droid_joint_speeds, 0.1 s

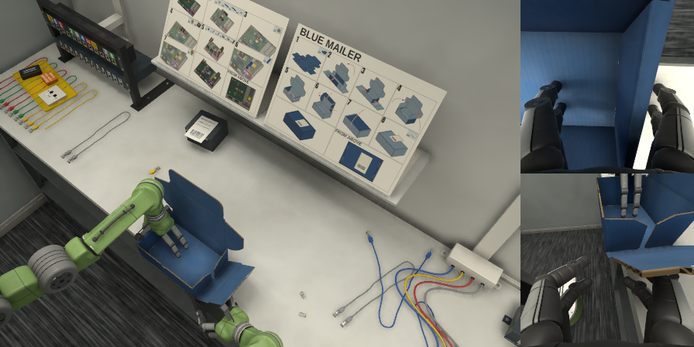R joints 34 -20 79 28 108 -137 38, 462 -214 883, 17 84 -52, 98 -19 0, 47, tips 18 -32 147, 18 30 146, -18 32 146, -18 -32 146. L joints -15 15 50 37 47 -129 -34, 580 57 863, 1 -2 -100, 10 99 -2, 126, tips 18 74 146, 18 -74 147, -18 -73 147, -18 74 146. Torso joints 691. Base. Camera 154 -579 2168, 50 32 -81, 53 -85 0

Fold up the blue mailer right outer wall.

[-0.42, 0.86, -0.29, -0.35, -0.19, -0.15, 0.15, 0.62, 0.000, 0.000, 0.000, 0.000, 0.000, 0.000, 0.000, 0.000, 0.000, 0.000, 0.000, 0.000, 0.00, -0.01, 0.01, 0.01, 0.00, -0.01, 0.00, 0.07, 0.000, 0.000, 0.000, 0.000, 0.000, 0.000, 0.000, 0.000, 0.000, 0.000, 0.000, 0.000, 0.000, 0.000, 0.000, 0.00]
